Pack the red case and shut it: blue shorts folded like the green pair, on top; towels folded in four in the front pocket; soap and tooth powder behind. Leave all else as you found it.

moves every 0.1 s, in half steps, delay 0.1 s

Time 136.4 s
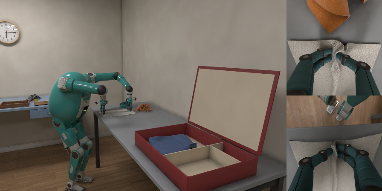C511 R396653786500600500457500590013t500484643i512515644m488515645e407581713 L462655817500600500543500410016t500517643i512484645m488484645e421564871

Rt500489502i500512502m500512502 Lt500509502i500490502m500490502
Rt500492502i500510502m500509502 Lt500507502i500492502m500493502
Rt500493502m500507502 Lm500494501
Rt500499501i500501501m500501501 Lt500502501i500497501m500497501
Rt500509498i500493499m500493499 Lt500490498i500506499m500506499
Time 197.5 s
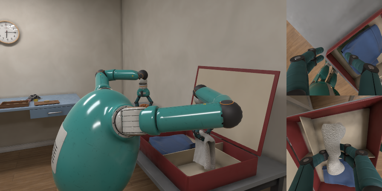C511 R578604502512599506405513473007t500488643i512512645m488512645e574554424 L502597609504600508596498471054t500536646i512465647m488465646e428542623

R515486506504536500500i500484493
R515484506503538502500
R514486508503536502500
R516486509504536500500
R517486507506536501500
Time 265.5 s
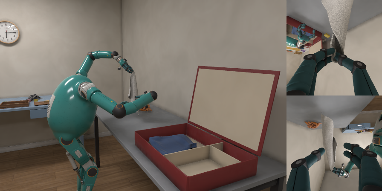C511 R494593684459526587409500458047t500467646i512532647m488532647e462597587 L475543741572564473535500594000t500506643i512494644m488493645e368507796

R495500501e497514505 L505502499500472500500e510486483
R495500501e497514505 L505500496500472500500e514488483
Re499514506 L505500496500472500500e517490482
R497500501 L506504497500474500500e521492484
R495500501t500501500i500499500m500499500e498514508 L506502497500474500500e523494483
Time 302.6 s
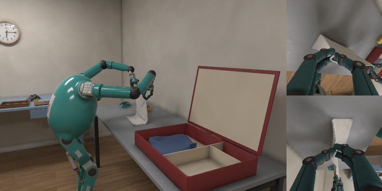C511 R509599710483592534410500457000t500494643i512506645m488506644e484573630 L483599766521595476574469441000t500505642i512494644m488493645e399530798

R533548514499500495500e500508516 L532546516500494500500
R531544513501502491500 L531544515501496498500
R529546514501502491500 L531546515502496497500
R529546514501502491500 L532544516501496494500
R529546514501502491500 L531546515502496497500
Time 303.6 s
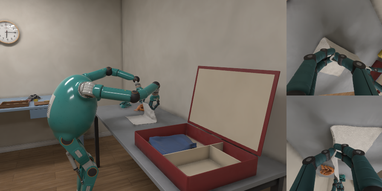C511 R526624718498593537409514460000t500494643i512506645m488506644e483582636 L500624773529593480576464446000t500505642i512494644m488493645e411547794

R514526508502502492500 L514526508
L505508503501498498500
R501500498
hold
hold
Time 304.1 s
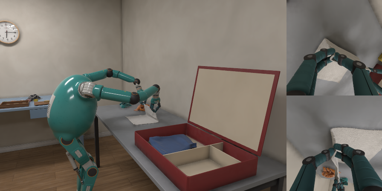C511 R528628719501593538410517461000t500494643i512506645m488506644e483584637 L501628774531593481576464447000t500505642i512494644m488493645e413549794

hold
hold
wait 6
Le496510507
Le494526515
Le492536518
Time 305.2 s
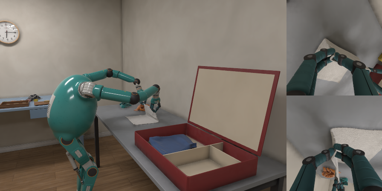C511 R528628719501593538410517461000t500494643i512506645m488506644e483584637 L501628774531593481576464446000t500505642i512494644m488493645e412552795

L499500502e490540517
Le491542516
Le493544512
L498504499e497546510
Le496544507
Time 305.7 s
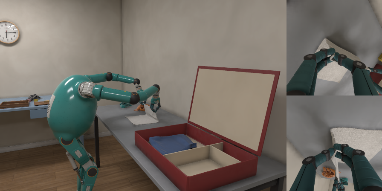C511 R528628719501593538410517461000t500494643i512506645m488506644e483584637 L501628774531593481576464447000t500505642i512494644m488493645e410563799

Le498548503
Le499548502
L500502500e499548497
Lm500516492e501548494
Le503546490
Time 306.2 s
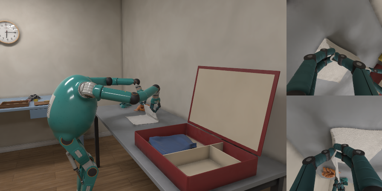C511 R528627719501593538410517461000t500494643i512506645m488506644e483584637 L501628774532593481576463447000t500505642i512495644m488493645e409576799

L498504499499502502500e504550489
Le504548484
L500502500500500500500e505546480
Le506544478
Le508544474
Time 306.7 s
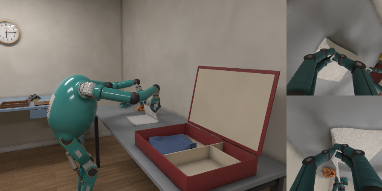C511 R528627719502592538410518461000t500494643i512506645m488506644e483584637 L502627774532593481576463447000t500505642i512495644m488494645e411588794

Le510542471
L501498498e509538468
Le511538465
Le512534463
Le513528461
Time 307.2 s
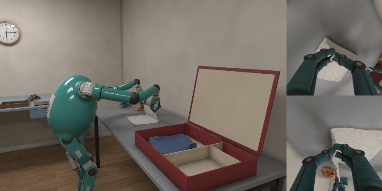C511 R528628719501593538410517461000t500494643i512506645m488506644e483584637 L501627774532593481576463447000t500505642i512495644m488493645e413599786

Le514526460
L501502498e515524458
R497500498 L497502498502502501500e511524460
R479494493502500497500 L482496492504502498500e491532483
R461490484504502493500 L464492486505502491500e470542504
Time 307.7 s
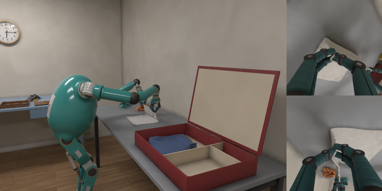C511 R527628719502592538410518461000t500494643i512506645m488506644e483585634 L501628774532593481576463446000t500505642i512495644m488493645e415606777

R452488479504502489500 L454490483506502490500
R449488480504502489500 L453492482506502490500
R451502481503502490500 L457504482505504491500
R455512481504500493500 L461512484502504492500
R457516482504500493500 L462516483502502492500
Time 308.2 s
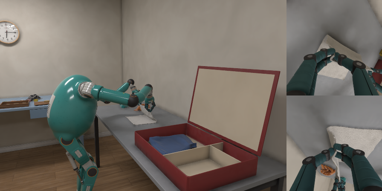C511 R514626714512590541411528464000t500494643i512506645m488506644e481587619 L489626770540590485571459443000t500505642i512495644m488493645e405619778

R456514484504502493500 L462516483504502493500
R455514481502502492500 L461518484504502493500
R457516482502500492500 L461518484504502493500
R461522484503500495500 L462524485504502493500
R462526485503502495500e489508471 L466528487504502493500
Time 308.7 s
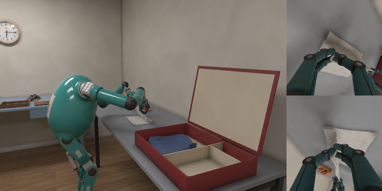C511 R503630709519588544413536465000t500494643i512506645m488506644e477590610 L479631766547587487566455440000t500505642i512495644m488493645e394629776

R462528485502502492500 L469530487504502493500
R463530484502500492500 L468530488503502495500e453528498
R465530485503500495500 L467530486503502495500e450526499
R464528486503502495500 L467530486504502493500e451528493
R464530486501502494500 L470532488504502493500e453534478
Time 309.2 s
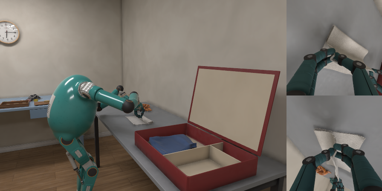C511 R493638705525585546415542468000t500494643i512506645m488506644e473594603 L470639762552585489563453437000t500505642i512495644m488494645e381637775

R467530486502500492500 L470532488503502495500e454530476
R469532487504500493500 L471532490503502495500
R470530488503502495500 L473532491503502495500
R477522492 L479524493503502495500
R485516494499500497500 L487514495
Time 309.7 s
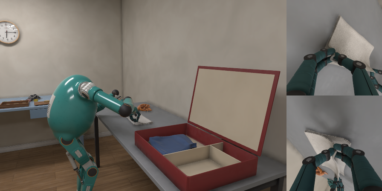C511 R485646702530583547417547470000t500494643i512506645m488506644e469599599 L462647760557582491559452435000t500505642i512495644m488494645e369644771

R490512497500500496500 L492512498501500498500
R490510497 L492512498501500498500
hold
hold
hold
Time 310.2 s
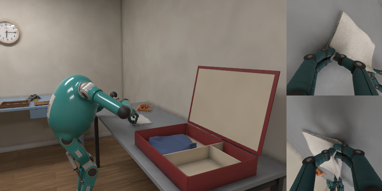C511 R483648701532582547418549470000t500494643i512506645m488506644e468600598 L460649759558581491558451434000t500505642i512495644m488494645e366645770

hold
Rm500485493 L498500499t500481489
R498500499498500503500t500514493i500490495m500491496 L498500499499500502500t500488493i500510495m500510495
R499498497t500500499i500501499m500502500 L497500501498500503500t500501500i500498500m500499500
R499498497498498503500t500492502i500508501m500508502 Lt500510503i500492502m500493502
R498498499497498505500t500485502i500514501m500514502 L499498502501500503500t500517503i500485502m500486502
